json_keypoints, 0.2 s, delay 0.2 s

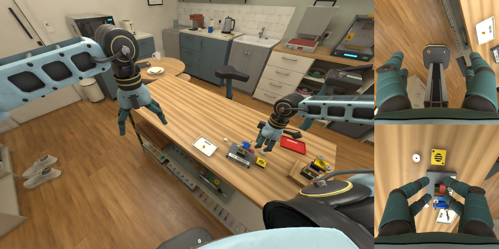R 328 -466 128, 0 -1 -100, -64 77 -1, 23, tips 18 -20 130, 19 19 130, -19 20 130, -19 -18 130. L 457 -1 312, 0 0 -100, 0 -100 0, 112, tips 19 66 131, 19 -66 131, -19 -66 131, -19 66 131. Base. Camera 129 -30 606, 66 -25 -71, -35 -94 0
{"right": {"points": [328.0, -465.2, 248.2, 341.8, -482.4, 128.4, 314.3, -449.7, 128.1], "thumb": [18.2, -19.9, 130.4], "index": [18.6, 19.0, 130.1], "middle": [-18.6, 19.6, 130.1], "ring": [-18.6, -18.2, 130.2]}, "left": {"points": [457.6, -1.6, 431.9, 457.3, -67.2, 311.7, 457.3, 64.5, 312.0], "thumb": [18.6, 66.1, 131.0], "index": [18.6, -66.1, 131.0], "middle": [-18.6, -66.1, 131.0], "ring": [-18.6, 66.1, 131.0]}, "base": [0.0, 0.0, 0.000]}

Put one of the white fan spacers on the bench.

{"right": {"points": [347.1, -452.8, 278.6, 361.5, -469.3, 158.7, 332.6, -437.8, 158.5], "thumb": [18.2, -19.6, 131.5], "index": [18.6, 19.4, 131.2], "middle": [-18.6, 19.9, 131.2], "ring": [-18.6, -19.0, 131.2]}, "left": {"points": [457.4, -1.9, 432.0, 457.3, -67.6, 311.9, 457.4, 64.1, 312.1]}, "base": [0.0, -0.1, 0.000]}
